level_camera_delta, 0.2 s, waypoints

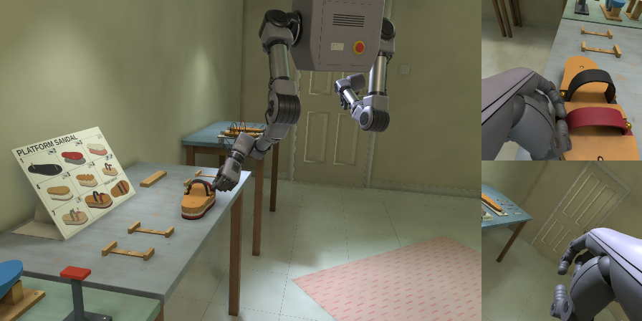R 535 213 1903, 4 91 41, 10 -41 91, 5, tips 16 32 108, 22 61 109, 5 44 74, -11 40 66, -27 38 59. L -93 473 1334, -62 79 2, -17 -15 97, 0, tips 16 -37 108, 22 -56 110, 5 -43 74, -11 -40 66, -27 -37 59. Base. Camera 526, 1 26 97, 100 -3 0

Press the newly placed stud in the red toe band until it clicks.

R500500500500500500501t500501500i500500500m500500499r500500499l500500499 L500501500499500490500t500498500i500505500m500500500r500500500l500500500 B500500500
